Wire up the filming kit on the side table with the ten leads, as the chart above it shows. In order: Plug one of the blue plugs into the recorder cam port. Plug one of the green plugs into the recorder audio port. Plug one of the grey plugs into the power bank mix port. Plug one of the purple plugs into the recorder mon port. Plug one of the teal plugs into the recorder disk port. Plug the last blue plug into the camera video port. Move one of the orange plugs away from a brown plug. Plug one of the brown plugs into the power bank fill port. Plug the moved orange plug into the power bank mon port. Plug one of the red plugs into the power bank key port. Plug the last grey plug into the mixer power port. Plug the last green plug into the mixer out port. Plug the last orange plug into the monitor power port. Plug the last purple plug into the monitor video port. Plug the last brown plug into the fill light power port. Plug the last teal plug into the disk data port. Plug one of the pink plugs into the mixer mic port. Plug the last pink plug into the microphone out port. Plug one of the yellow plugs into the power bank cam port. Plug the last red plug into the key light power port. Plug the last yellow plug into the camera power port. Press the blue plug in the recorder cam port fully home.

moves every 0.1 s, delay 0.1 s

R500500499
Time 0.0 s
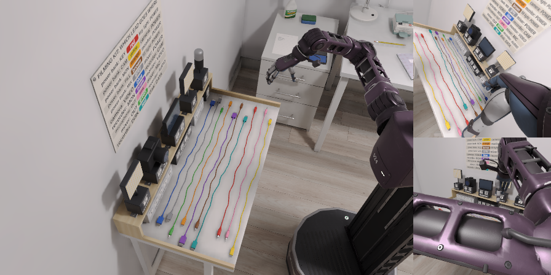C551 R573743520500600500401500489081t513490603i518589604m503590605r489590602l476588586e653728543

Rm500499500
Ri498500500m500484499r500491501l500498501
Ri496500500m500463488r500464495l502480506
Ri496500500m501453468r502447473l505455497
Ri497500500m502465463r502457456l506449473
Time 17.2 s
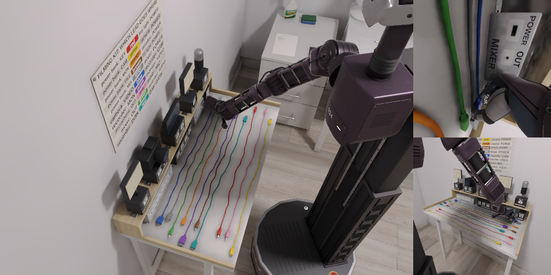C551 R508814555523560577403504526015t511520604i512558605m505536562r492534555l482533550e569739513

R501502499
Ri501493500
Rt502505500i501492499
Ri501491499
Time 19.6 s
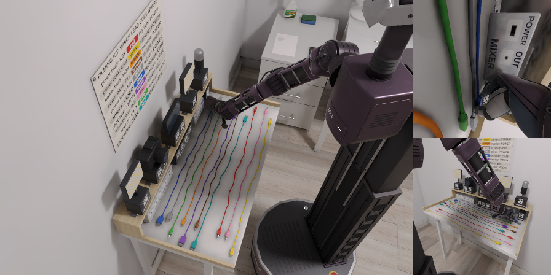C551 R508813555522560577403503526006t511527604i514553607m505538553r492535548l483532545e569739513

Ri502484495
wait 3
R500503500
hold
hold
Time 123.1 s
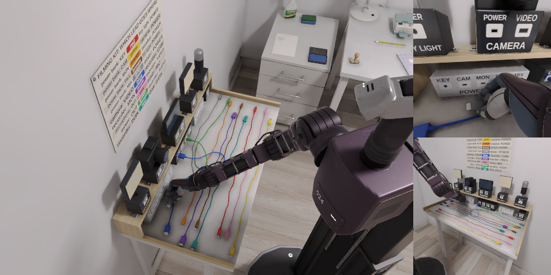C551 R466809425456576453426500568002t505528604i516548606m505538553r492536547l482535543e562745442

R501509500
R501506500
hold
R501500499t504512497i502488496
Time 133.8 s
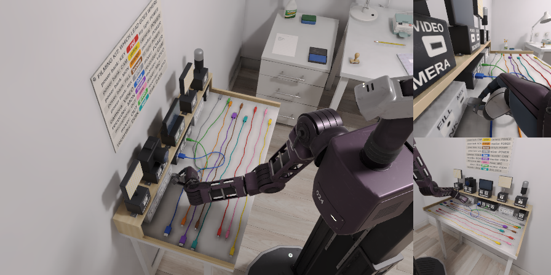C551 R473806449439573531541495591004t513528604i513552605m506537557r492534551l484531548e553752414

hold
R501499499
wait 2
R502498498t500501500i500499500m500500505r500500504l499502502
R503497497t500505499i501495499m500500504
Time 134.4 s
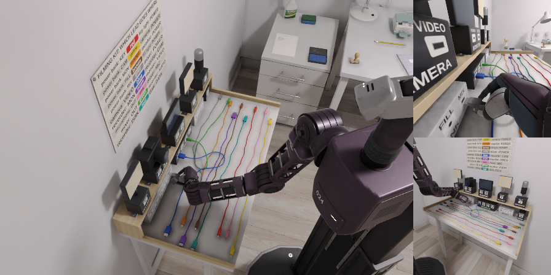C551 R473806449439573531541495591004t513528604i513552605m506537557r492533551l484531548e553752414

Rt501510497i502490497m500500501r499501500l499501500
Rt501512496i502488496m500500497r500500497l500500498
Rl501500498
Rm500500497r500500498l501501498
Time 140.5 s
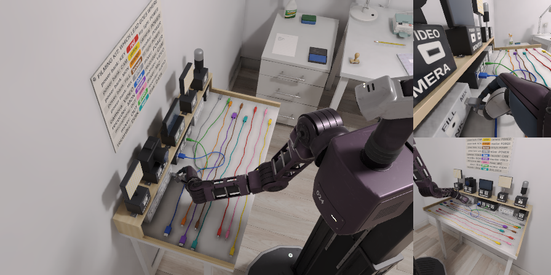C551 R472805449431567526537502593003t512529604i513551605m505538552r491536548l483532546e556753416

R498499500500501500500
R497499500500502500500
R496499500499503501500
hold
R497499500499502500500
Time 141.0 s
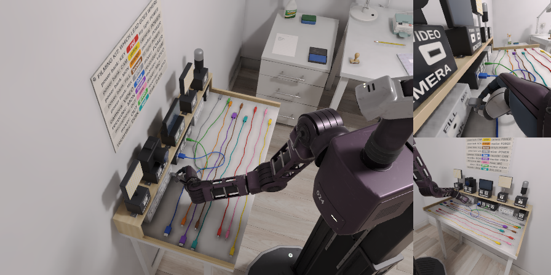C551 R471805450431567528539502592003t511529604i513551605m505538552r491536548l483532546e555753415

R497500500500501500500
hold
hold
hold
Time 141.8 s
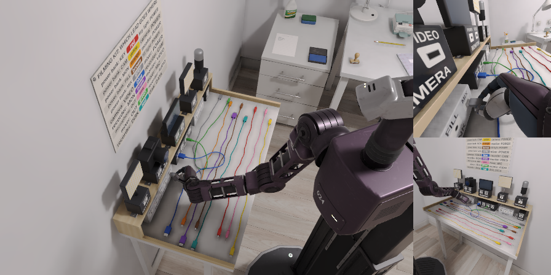C551 R471805450432567529544505590003t510529604i513551605m505538552r491536548l483532546e553752414

hold
R495500500
hold
hold
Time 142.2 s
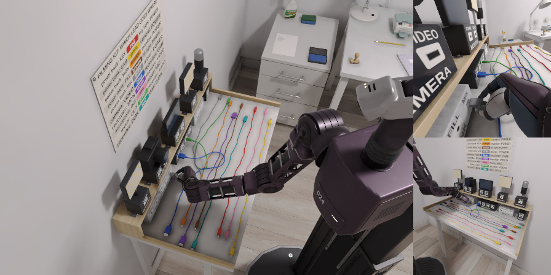C551 R470805450432568529545506589003t509529604i513552605m505538552r491536548l483532546e552752414

R498500499500500500500
R500500499
R501500499
R503501499
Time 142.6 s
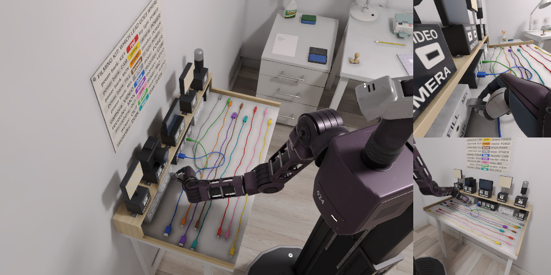C551 R471805450433568529545506589003t510529604i513551605m505538552r491536548l483532546e553752414

hold
hold
hold
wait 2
R501499499t502511496i502489496l500499500
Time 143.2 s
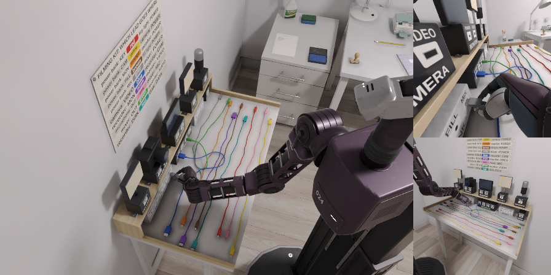C551 R471806450432568529545506589003t511529604i513551605m505538552r491536548l483532546e553752414

Rt499500500i500499500l500500501
Rt500498500i500502500l500501500
Rt500496500i499504500l500501500
hold
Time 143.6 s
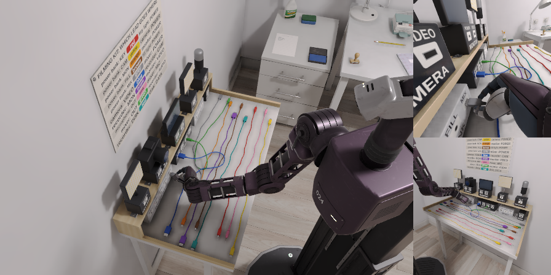C551 R471805450433568529545506589008t511526604i513554605m505538552r491536548l482533546e553752414

Ri500502500
Rt501498500m500499504r500500501l501500501
Rm500498506r501497503l501500503
Ri499500500m500498506r500499503l500500503
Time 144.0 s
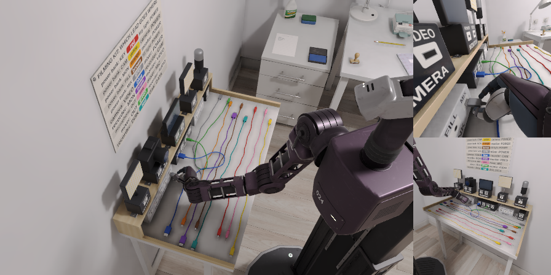C551 R471805450433568529545506589010t512523604i513556605m505536556r491535549l482533547e553752414

Rm500500505r500499505
R502500499500499499500m500501503l500500501
R504500499500496496500t501500500m500501503r500499504l501500501
R506500498500493494500
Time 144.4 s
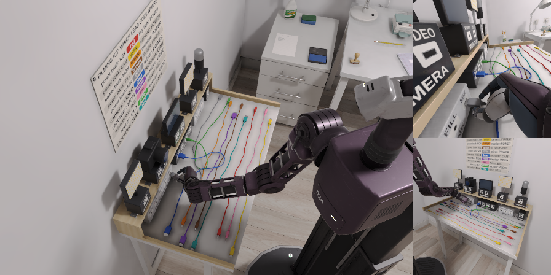C551 R472806449433569528543505590011t512523604i512556605m505536561r491534554l482532549e554753414

R506500498501492493500l500500501
R506501498501492493500
R505501499500493494500
R505501499500494495500
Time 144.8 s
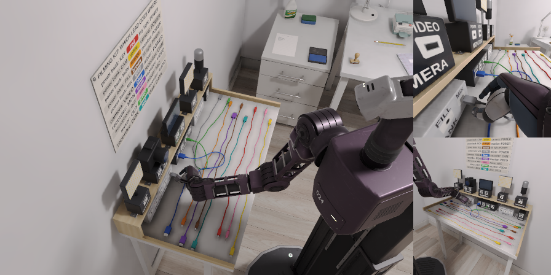C551 R474806449438575521533501594011t513523604i512556605m505536562r491534555l482532550e558753416

hold
hold
hold
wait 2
R498498500t500504500i501495500
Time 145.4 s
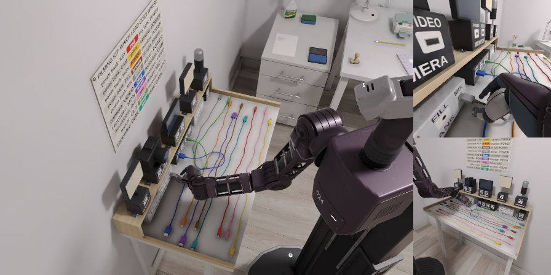C551 R475806449439577520531500595011t513523604i512556605m505536562r491534555l482532550e559753417

R496497500
Ri501495500
Rt500503500i500495500
Rt500503500i500495500
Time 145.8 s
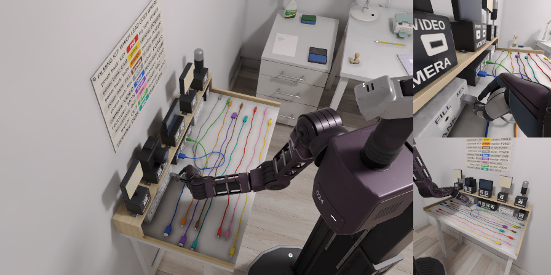C551 R474806449439577520531500595004t513527604i513550606m505537562r491534555l482532550e558753417

Rt500503500i500495500
Rt500503501i501494500
Rt500504500i501494499
Rt500504499i501494498
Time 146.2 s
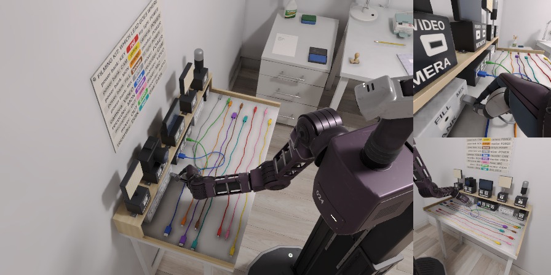C551 R474806449439577520531500595000t513529605i514546606m505537562r491534555l482532550e558753417

Rt501510496i502489495m500500498r500501498l501501498
Rt501514495i503485494m500500497r500500497
Rt501513496
R499499499t501514495i501485494m500500497r500500498l501500498
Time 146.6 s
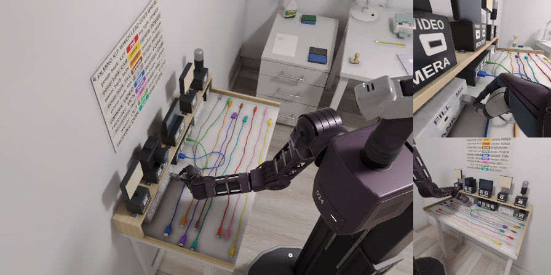C551 R475806449439577520531500595000t514531604i519544606m505537559r491534553l482533548e558753417

R496499499t501515495i498483493r500500498
Rt501517493i497481491m500500497r500500498l500500498
Rt503519492i500479489r500500498l500500498
Rt504518492i504480489m500500497r500500498
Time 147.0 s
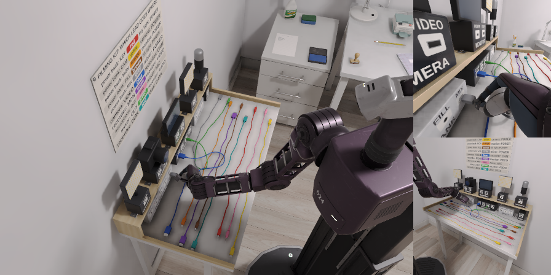C551 R474806449439577520531500595000t510537602i515540604m505537556r492534550l482533546e558753417

Rt505519491i504479488r500501498l500500498
Rt506518491m500500498r500500498
Rt506510495i503488493m500500501r500500501l500500501
Rt505495501i499505500m500500505r500499503l501499502
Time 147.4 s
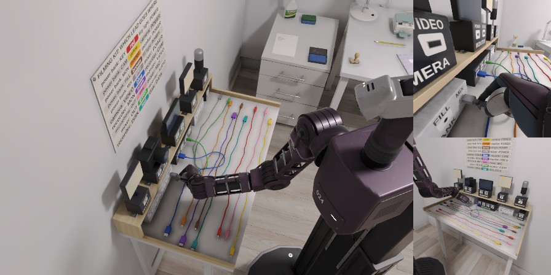C551 R474806449439577520531500595000t508538601i515538604m505537554r492534549l482533544e558753417

Rt505485503i498517502m500499507r500500506l500500503
Rt506484503i498518502m500500506r500500504l500500503
Rt504488502m500500502l500499502
Ri499507500m500500502r500500502l501499502
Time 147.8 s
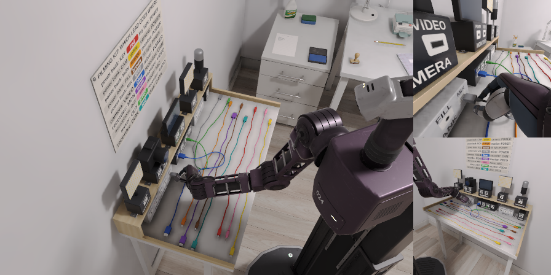C551 R474806449439577520531500595009t513524604i513555605m506536561r492534554l482533548e558753417

Rt500499500i500502500m500500501l500500501
Ri500499500l500500501
R502499499i500499500
R503500498l500500501
R503500498e502500504
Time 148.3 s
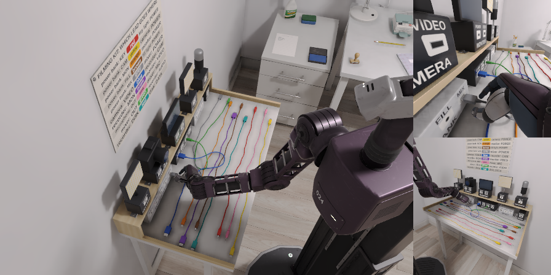C551 R474806449439577520531500595011t513522604i513556605m506536562r492533555l482532549e558753417

R503500498
R502499499
hold
hold
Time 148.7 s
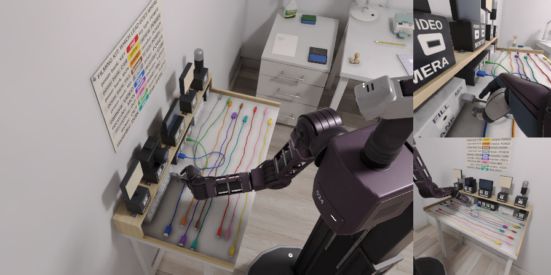C551 R475806449439577520531500595011t513522604i513556605m506536562r492533555l482532550e559753418

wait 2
R499498500
R498496500
R498495501
R498496501
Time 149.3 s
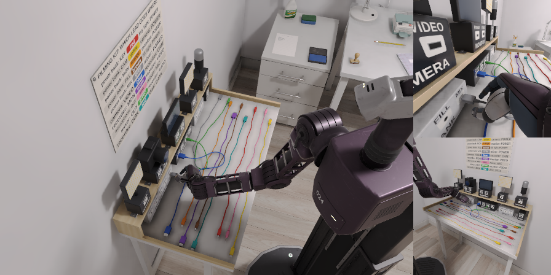C551 R474805449439577520531500595011t513522604i513556605m506536562r492533555l482532550e559753418

hold
hold
hold
Rt500504500i500496500
hold
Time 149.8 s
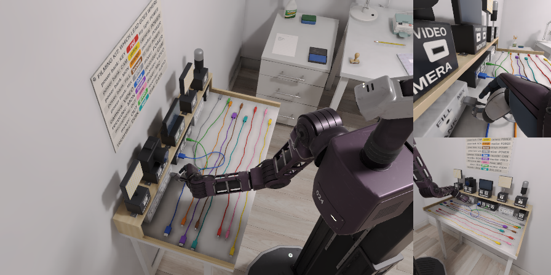C551 R474804449439577520531500595011t513523604i513556605m506536562r492533555l482532550e558753418

Rt500504500i500495500
Rt500504500i501495500
Ri501495500
Rt500504500i501495500
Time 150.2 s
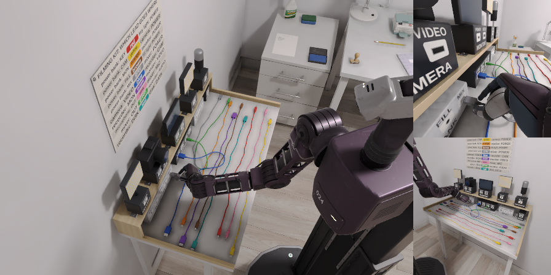C551 R474804449439577520531500595003t513527604i513550605m506536562r492533555l482532550e558753418

Rt500502499i500497499
R500499499t501506498i501493497m500500499r500500498l501501499
Rm500500497l501501498
Rt500508498i501492498r500500497
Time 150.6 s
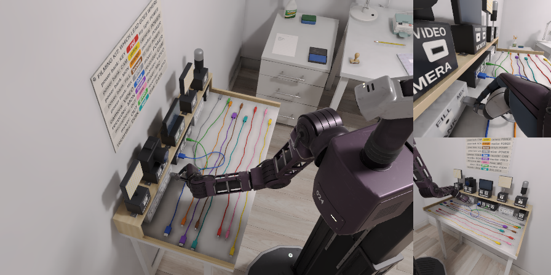C551 R474804449439577520531500595000t513530604i514547605m506536562r492534555l482533550e558753418

Rt500509498i501492498m500500497l500500498
Rt501510497i502491497m500500497r500500498l500500498
Rt501510497i502490496r500500498
Rm500500497r500500498l500500498
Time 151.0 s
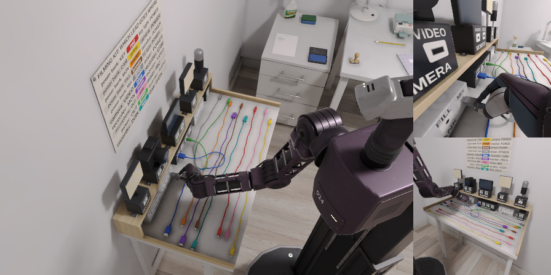C551 R474804449439577520531500595000t513531604i514546605m506536558r492533552l482533547e558753418

Rt501513496i502487495r500500498
Rt501510496i501490496m500500497r500500498l500501498
Rt501513496i502487495r500501498
Rt502516493i503483492m500501498l500501498
Rt501510497i502489496r500501499
Rt501513495i502487494l500501499
Rt501511496i502488495r499501499
Rt502514495i503485494
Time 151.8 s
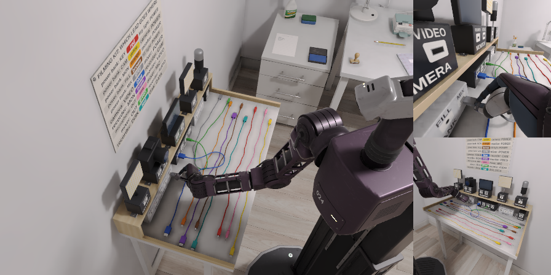C551 R474804449439577520531500595000t513532604i514546605m506537553r492535548l482535543e558753418

Rt501510497i502489496
Rt501513495i500486494r500501499
Rt500515494i497484492
Rt502516494i502482492l501498502
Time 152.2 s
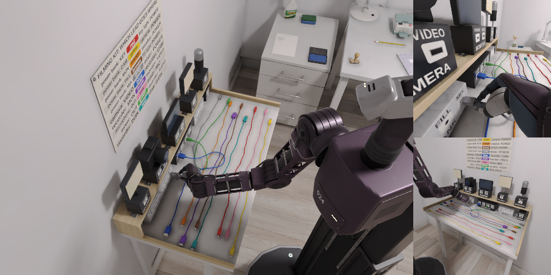C551 R474804449439577520531500595000t511533604i514546605m506537553r491536547l482535543e558753418

hold
hold
Rt503516494l501498501
hold
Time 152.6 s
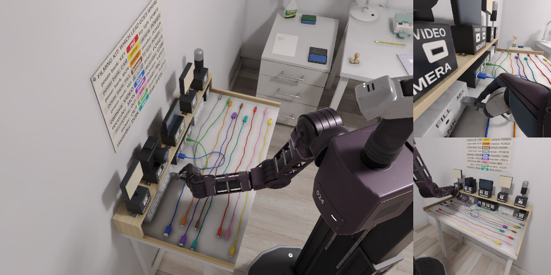C551 R474804449439577520531500595000t511533604i514546605m506537553r492536547l483532545e558753418

Rl501499501
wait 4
R499501498499505500500
R498503498499511500500
R497503498499513500500
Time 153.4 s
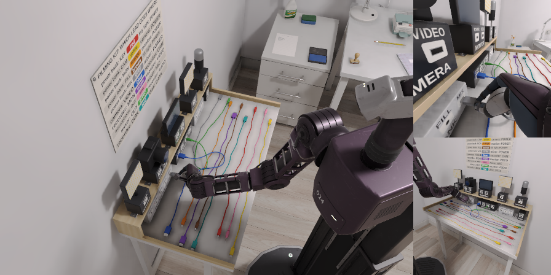C551 R474805449440577523538501593000t511533604i514546605m506537553r492536547l483532545e556753416

R497502498499512501500
R497500499499508501500
hold
hold
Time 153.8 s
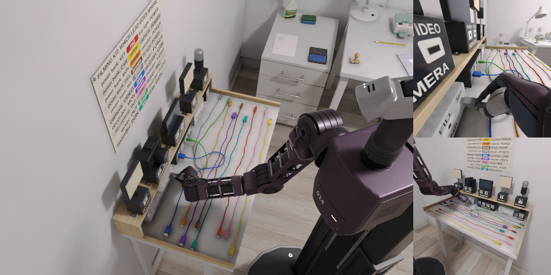C551 R474805449443577529548502588000t510533604i514546605m506537553r492536547l483532545e552752413

hold
R497500501499502500500
R496501501498504501500
R494501502497505501500
R493500502497505501500
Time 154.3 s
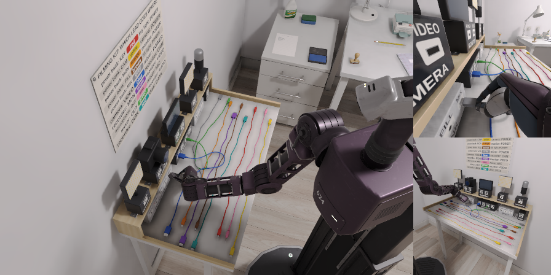C551 R473805449444577530551504586000t509533604i514546605m506537553r492536547l483532545e549751413

R494499501498503501500
hold
hold
R494499501499500501500
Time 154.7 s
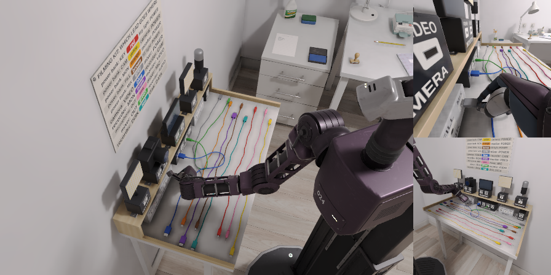C551 R473806450445578530554507584000t508534603i514546605m506537553r492536547l483532545e548751412

R493499501498500501500
R491498501498500502500
R490498501498499502500
R490498501
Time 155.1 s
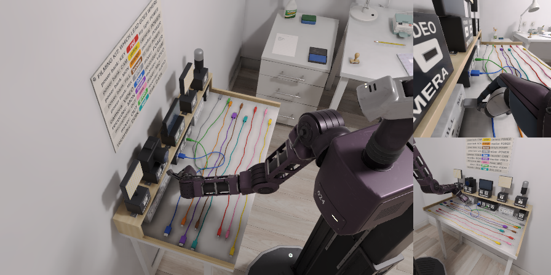C551 R473805450444578528555509583000t507535603i513547606m506537553r492536547l483532545e548751413

Rt508512496i503484494
hold
hold
Ri502483493
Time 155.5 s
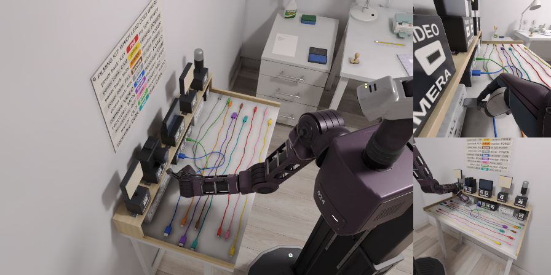C551 R472805450444578527554510583000t508536603i515548606m506537553r492536547l483532545e548751413

hold
hold
R491499500
R490499499500499501500
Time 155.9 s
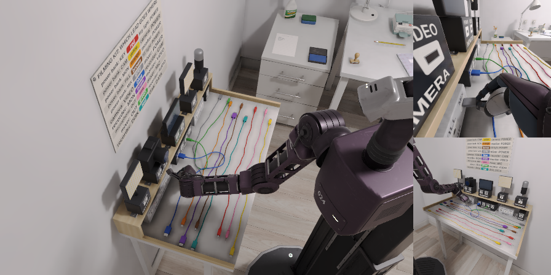C551 R472805450444578527555510583000t509535603i517547606m506537553r492536547l483532545e548751412

R490499499
R490499499
R490499499500499501500
hold
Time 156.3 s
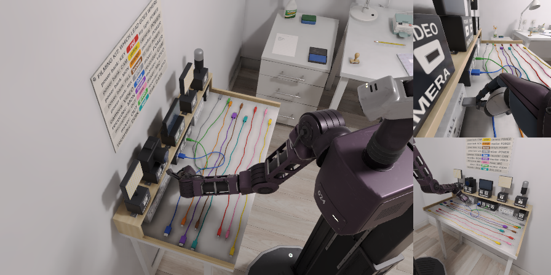C551 R472805449444578527555510583000t510536603i518548606m506537553r492536547l483532545e547751412

hold
hold
R493499500500499501500t503483501i495505498m500499509r500498508l500500503
R496499500t504479501i494513498
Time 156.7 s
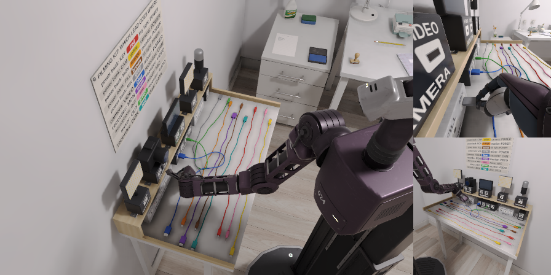C551 R472805449444578527555510583000t510536603i517548606m506537553r492536547l483532546e547751412

R499500500500500500500t505478501i494515498
R504500500t503489500i495513498r500500502
R507496498t499501500i499502500r500500501l500500501
R508492497t498505500i500497501
